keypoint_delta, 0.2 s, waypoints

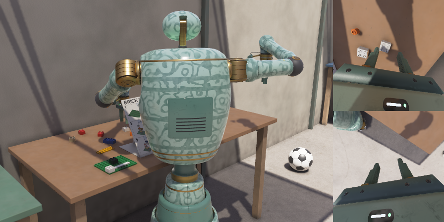R 546 381 1906, 0 100 -1, 11 1 99, 50. L -261 630 1980, -1 100 0, -64 0 77, 51. Base. Camera 692, 0 28 96, 100 1 0

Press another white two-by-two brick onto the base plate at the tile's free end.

R500500500 L505517495504500504496500497
